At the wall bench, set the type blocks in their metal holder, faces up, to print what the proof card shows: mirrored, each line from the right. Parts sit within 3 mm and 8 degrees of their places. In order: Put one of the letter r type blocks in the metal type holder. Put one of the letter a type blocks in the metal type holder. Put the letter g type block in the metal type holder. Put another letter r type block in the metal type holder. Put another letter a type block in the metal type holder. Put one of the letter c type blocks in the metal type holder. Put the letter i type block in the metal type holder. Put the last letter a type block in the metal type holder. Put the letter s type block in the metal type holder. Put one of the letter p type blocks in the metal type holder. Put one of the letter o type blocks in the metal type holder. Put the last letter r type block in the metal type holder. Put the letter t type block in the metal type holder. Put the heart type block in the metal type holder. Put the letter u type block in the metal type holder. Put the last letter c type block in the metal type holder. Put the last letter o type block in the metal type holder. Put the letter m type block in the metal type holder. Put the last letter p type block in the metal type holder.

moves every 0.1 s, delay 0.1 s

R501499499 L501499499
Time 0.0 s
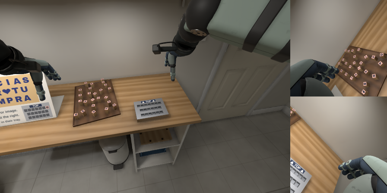C543 R523564354500600500493500600081t513490603i518589604m503590605r489590602e567515276 L425564329500600499507499400080t513510603i518411604m503411605r489410602e396527249 E496543

Lm500501500
Li498500500m500516499r500509501
Li497500500m500537488r500536496
Li496500500m501547468r502554473
Li497500500m502536463r502545457
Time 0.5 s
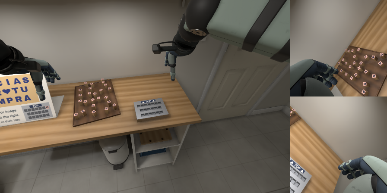C543 R523564354500600500493500600081t513490603i518589604m503590605r489590602e567515276 L425564329500600499507499400073t513510603i516411604m503437600r489433602e396527249 E496543

Lm501517472r502522462
Li499500500m501504488r501504480
Lm500501494r500501493
Lm500500496r500499495
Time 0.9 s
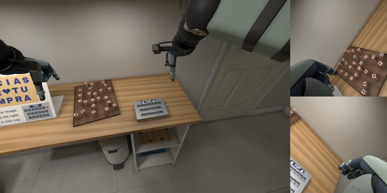C543 R523564354500600500493500600081t513490603i518589604m503590605r489590602e567515276 L425564329500600499507499400061t513511603i513411604m505463566r492467560e396527249 E496543

R506503496500501500500 L501505501500502500500t500497501i500503501
R513507491500502500500 L502513506500504500500t500493501i500507501
R524513485500504500500 L503524513500508500500t500490501i500510501
R535519479500506500500 L504535519501511500500t500489500i500511500
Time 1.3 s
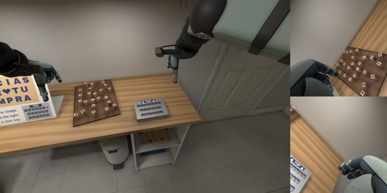C543 R526566352501600500495500600081t513490603i518589604m503590605r489590602e570515275 L425568331500600499503499400053t513506604i513417605m505463562r491466556e395528250 E496543

R544525474500508500500 L504545523501515500500t500489500i500510500
R549529471500509501500 L504550527500517500500t500489500i500510500
R551531469500509500500 L504553529500517500500t500489500i500511500
R552531468500509500500 L505554529501517500500t500488500i500511500
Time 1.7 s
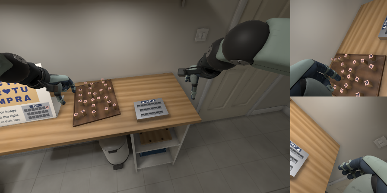C543 R547579340500600500508500600081t513490603i518589604m503590605r489590602e590519267 L426590343500600499478499402031t513491605i513431605m505463562r491466555e391538259 E496543

R551530468500509500500 L504554529501518500500t500490500i500510500
R551530468500509500500e542529480 L504555529501518500500t500492500i500505500e504527531
R548527471500509500500e538532481 L504551527501517500500t500499500i500504500
R543522474499508500500e533534483 L503546524501515500500t500498500
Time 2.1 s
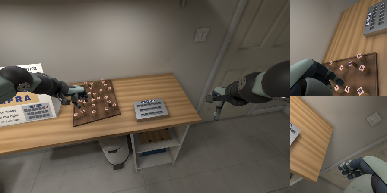C543 R568591328499600501521499598081t513490603i518589604m503590605r489590602e608531257 L428613356500600499455499411017t513481605i513440605m505463562r491466555e392548271 E496543

R533517479499506499500e526533489 L503535519501512500500t500494499i500508499m500500499r500500499
R523515485500504499500e519528495 L502524512501508500500t500499500i499501500m501500500r501500500
R513510491500503499500e511518499 L500513506501504500500t500496499i500504499r501500500
R505504495e503506501 L500505502t500502500i500497500m500500501r500500501
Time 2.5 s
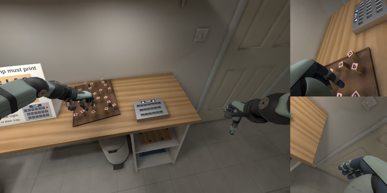C543 R578598321500600500527500596081t513490603i518589604m503590605r489590602e617543253 L428625362499600500443499418012t513479604i513444605m506464562r492466555e395554278 E496543

hold
hold
hold
hold
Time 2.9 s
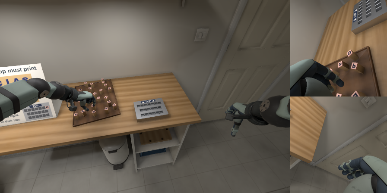C543 R579598321500600500528500596081t513490603i518589604m503590605r489590602e617543254 L428625362500600500443500418015t513480604i513442605m505463563r492466556e396554278 E496543

L500499498
R500498498
L499498498
hold
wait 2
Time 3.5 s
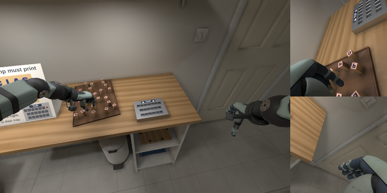C543 R579598321500600500528500596081t513490603i518589604m503590605r489590602e617543253 L428624362500600500443500418015t513480604i513442605m505463563r492466556e396554278 E496543

L499507506t500501500i500499500
L498515511
L499522509
L500523503500501499500
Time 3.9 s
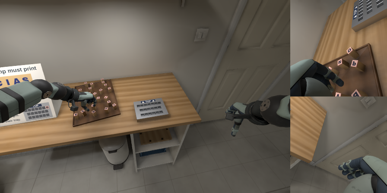C543 R579598321500600500528500596081t513490603i518589604m503590605r489590602e617543253 L428630365500600500443500418016t513481604i513441605m505463563r492466556e398557282 E496543

L500522499
R500499498 L499518498
L499513499
L500509499
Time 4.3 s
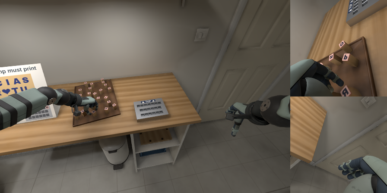C543 R579598321500600500528500596081t513490603i518589604m503590605r489590602e617543253 L428638365500600500443500418016t513481604i513441605m505463563r492466556e398561283 E496543

L501504499
hold
hold
hold
Lt500497500i499502500
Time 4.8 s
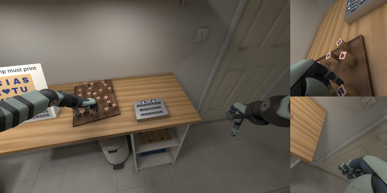C543 R579598321500600500528500596081t513490603i518589604m503590605r489590602e617543253 L428639365500600500443500418015t513480604i513441605m505463563r492466556e398562283 E496543

Lt500496500i499503500
hold
Lt500497500i500504500
Lt500497500i500504500
hold
Lt500497500i501504500
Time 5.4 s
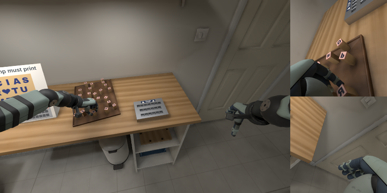C543 R579598321500600500528500596081t513490603i518589604m503590605r489590602e617543253 L428639365500600500443500418008t513475604i513446605m505464563r492466556e398562283 E496543

Lt500497500i501504500
Lt500499500i500501500
Lt500496499i500504499m500500499r500500499
Lt501491497i501509497m500500497r500500497
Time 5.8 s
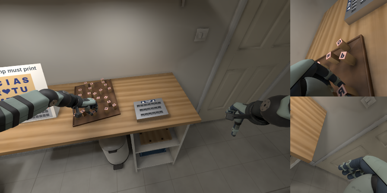C543 R579598321500600500528500596081t513490603i518589604m503590605r489590602e617543253 L428639365500600500443500418006t513474604i513447606m505464563r492466556e398562283 E496543

Lt501487496i502513495
L499495499m500500497
L500487499t501487496i502513496m500500497r500500498
L500476499r500500498
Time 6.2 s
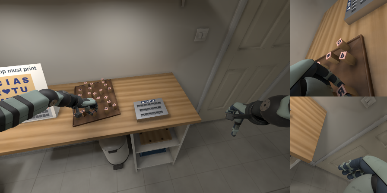C543 R579598321500600500528500596081t513490603i518589604m503590605r489590602e617543253 L428639365500600500443500418004t513473604i513449605m505463560r492466553e398562283 E496543

L500467499m500500497r500500498
L505465498500498500500r500500498
L515469498500495500500
L529477499500491501500m500500498r500500498
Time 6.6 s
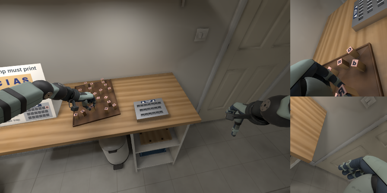C543 R579598321500600500528500596081t513490603i518589604m503590605r489590602e617543253 L428627365501600500444500417005t513473604i513449605m505463556r492466551e398555281 E496543

L543484499500486501500e515490509
L556490498500482500500
L564494497500480500500m500499498r500499498
L567497497500479500500
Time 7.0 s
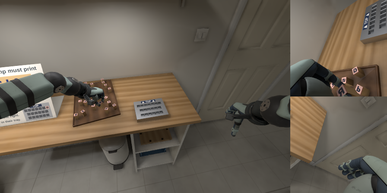C543 R579598321500600500528500596081t513490603i518589604m503590605r489590602e617543254 L445620365500600500460500408005t513473604i513449605m505463555r492466549e404550284 E496543

L568499498500478500500
L568500497500478500500
L568500497500478500500r500499499e572503521
L564500497500480500500
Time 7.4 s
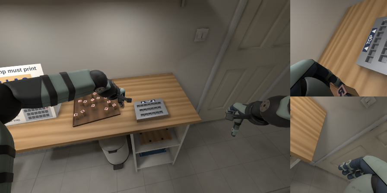C543 R579598321500600500528500596081t513490603i518589604m503590605r489590602e617543253 L477620365499600499494499400005t513473604i513449605m505462553r492465547e434547296 E496543

L557500497500482499500
L544502497501485499500
L530507498501489500500
L516509498500494500500
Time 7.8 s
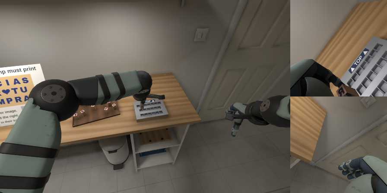C543 R578598321500600500528500596081t513490603i518589604m503590605r489590602e616543253 L498620364500600500518500402005t513473604i513449605m505462553r492464547e458550298 E496543

L506505498500498500500
L500501499
hold
hold
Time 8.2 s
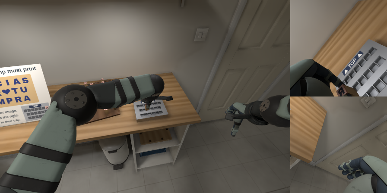C543 R578598321500600500528500596081t513490603i518589604m503590605r489590602e617543253 L502623364500600500522500402005t513473604i513449605m505462553r492464546e461552298 E496543

hold
hold
L498499499
hold
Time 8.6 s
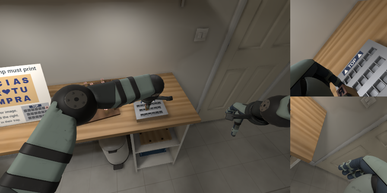C543 R578598321500600500528500596081t513490603i518589604m503590605r489590602e617543253 L502623364500600500522500402005t513473604i513449605m505462553r492464546e461552298 E496543

hold
hold
L498505499501500500500
L497512499502500500500
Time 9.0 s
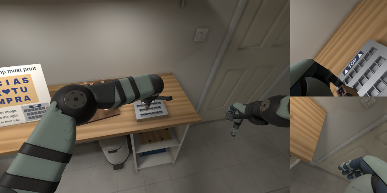C543 R579598321500600500528500596081t513490603i518589604m503590605r489590602e617543253 L501623364500600500522500402005t513473604i513449605m505462553r492464546e461552298 E496543

L497520499
L497524499
L499521499
L499515499
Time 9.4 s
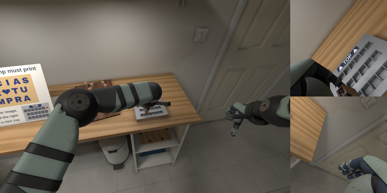C543 R579598321500600500528500596081t513490603i518589604m503590605r489590602e617543253 L501631365500600501522501402005t513473604i513449605m505462553r492464546e460556299 E496543

L499510499
L499508498
L499506498
L499505499
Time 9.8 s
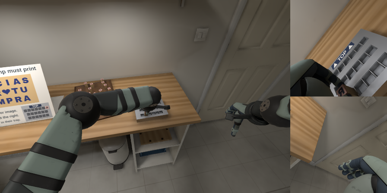C543 R578598321500600500528500596081t513490603i518589604m503590605r489590602e617543253 L501636365500600501522501402005t513473604i513449605m505462553r492464546e461559300 E496543

hold
hold
hold
Lt501493498i501506498
Lt501500500i500501500
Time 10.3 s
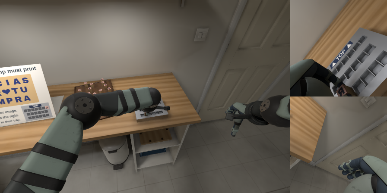C543 R578598321500600500528500596081t513490603i518589604m503590605r489590602e617543253 L501637365500600501522501402005t513473604i513449605m505462553r492464546e461560300 E496543

Lt500501500i500499500
hold
Lt500501500i500499500
Lt500501500i500499500
Lt500502500i500498500
hold
Li500498500m500500502r500501502
